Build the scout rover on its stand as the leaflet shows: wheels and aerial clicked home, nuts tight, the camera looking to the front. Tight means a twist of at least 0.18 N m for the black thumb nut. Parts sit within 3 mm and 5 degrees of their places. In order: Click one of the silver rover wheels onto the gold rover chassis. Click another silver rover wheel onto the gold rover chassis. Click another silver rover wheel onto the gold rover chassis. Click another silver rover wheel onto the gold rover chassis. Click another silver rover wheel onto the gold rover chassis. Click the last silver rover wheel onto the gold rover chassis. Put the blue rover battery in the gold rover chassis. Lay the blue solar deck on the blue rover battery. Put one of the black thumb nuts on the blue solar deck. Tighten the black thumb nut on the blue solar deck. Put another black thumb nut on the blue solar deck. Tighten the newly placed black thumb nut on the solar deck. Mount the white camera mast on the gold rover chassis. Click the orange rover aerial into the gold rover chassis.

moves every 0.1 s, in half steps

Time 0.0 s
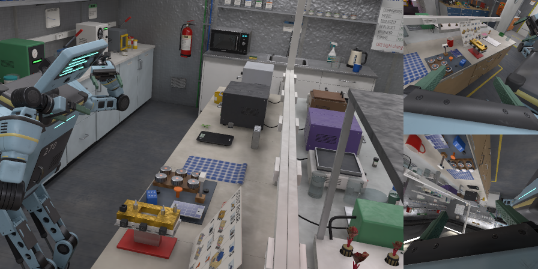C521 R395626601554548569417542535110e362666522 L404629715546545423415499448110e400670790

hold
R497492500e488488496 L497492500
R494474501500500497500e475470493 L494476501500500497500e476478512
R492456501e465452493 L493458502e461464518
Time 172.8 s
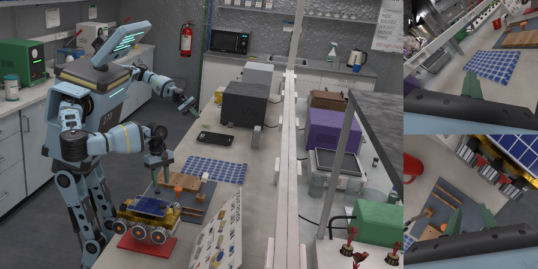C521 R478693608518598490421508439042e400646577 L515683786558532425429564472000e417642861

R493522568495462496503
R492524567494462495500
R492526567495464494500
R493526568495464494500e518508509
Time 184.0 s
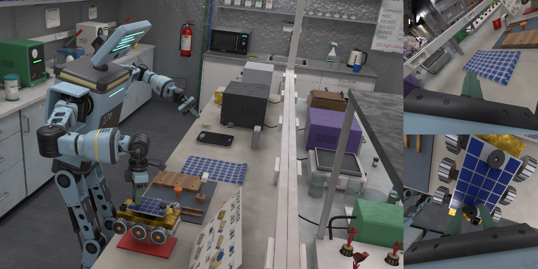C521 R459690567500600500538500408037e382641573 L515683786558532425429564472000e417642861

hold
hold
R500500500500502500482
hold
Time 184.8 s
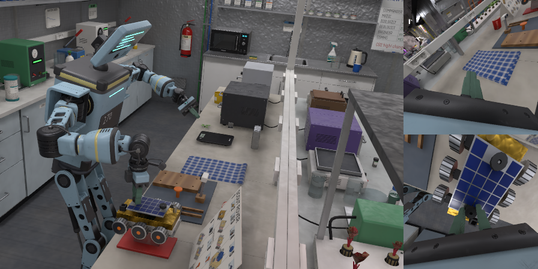C521 R459690566501600500536499407025e382641573 L515683786558532425429564472000e417642861

R499500502498592499504
R498500503497602500500
R498500503497602500500
R499500504497602500500e500494500
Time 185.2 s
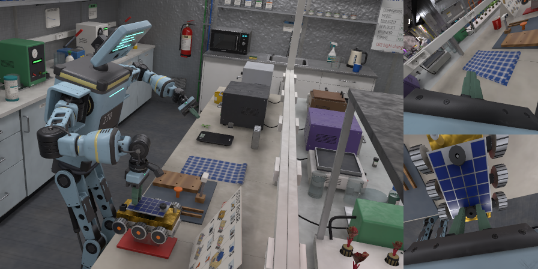C521 R459690566500600500468500405025e382642573 L515683786558532425429564472000e417642861

R498500506497604500500
R498498506497604500500
R498500506497602500500
R500500507497602500500
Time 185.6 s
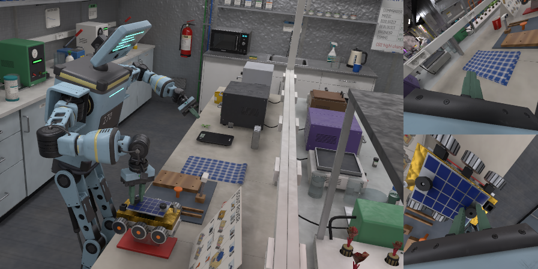C521 R458690566500600500412500453025e382641573 L515683786558532425429564472000e417642861

R500500507497602500500
R500500507498602499500
R502500507498604499500
R502500507500602500500e503494500
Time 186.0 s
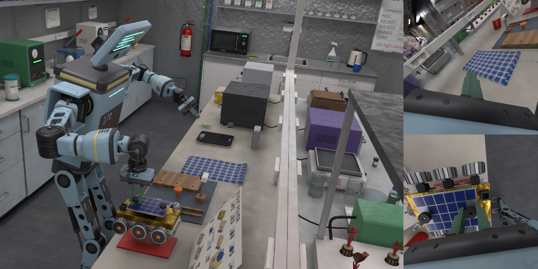C521 R458690566500600499403501526025e381642573 L515683786558532425429564472000e417642861

R502500507498602499500
R504500508498602499500
R505498506498602499500
R505498506498602499500
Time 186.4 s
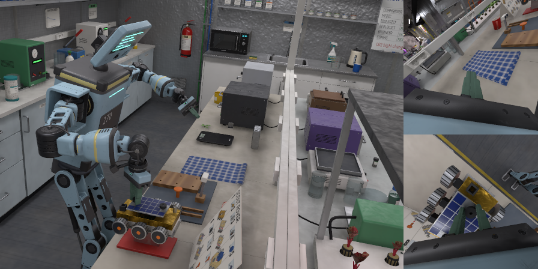C521 R458690566500600500447500585025e381641573 L515683786558532425429564472000e417642861

R505498506498580499500
R506498505498540499500
R506498505500512497500
hold
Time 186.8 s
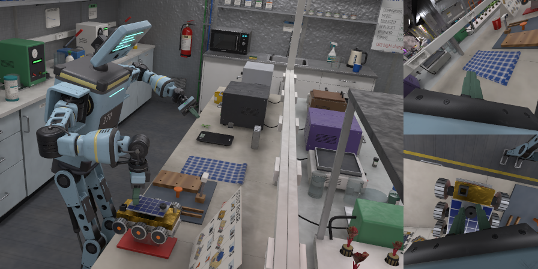C521 R458690566499600500481500598025e381642573 L515683786558532425429564472000e417642861

hold
R506498505500500497512
hold
hold
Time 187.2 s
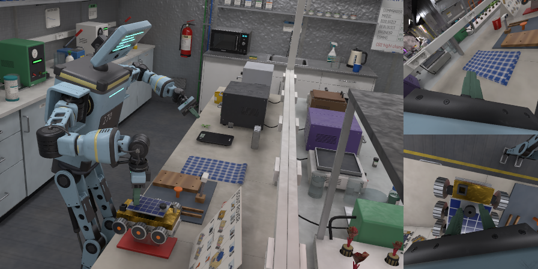C521 R458690567500600500481500598037e382642573 L515683786558532425429564472000e417642861

R501500498500500500500
R500500497500476500500
R500500500502430501500
R500500500502398501500
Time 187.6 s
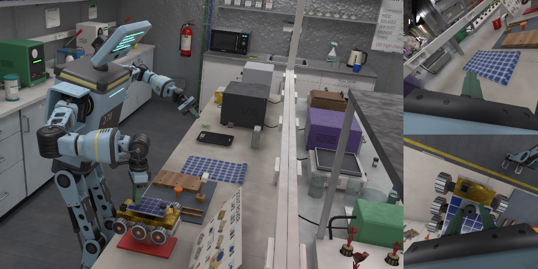C521 R458690567500600500459500591037e382642573 L515683786558532425429564472000e417642861

R500500500503388500500e500494500
R500500500503388500500
R500500500503388500500
R499502502503386502500
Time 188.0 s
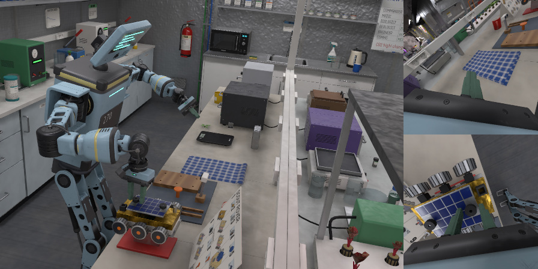C521 R458690567501600500405501531037e381641573 L515683786558532425429564472000e417642861

R500500500503386502500
R500500500502386501500
R500500500503388500500
R500500500503388500500e498494499
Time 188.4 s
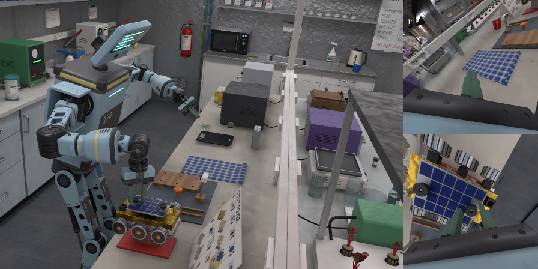C521 R458690567501600500413500450037e381642573 L515683786558532425429564472000e417642861

R500500500502388501500
R500498500502388501500
R500498500503386502500
R500502500503386502500
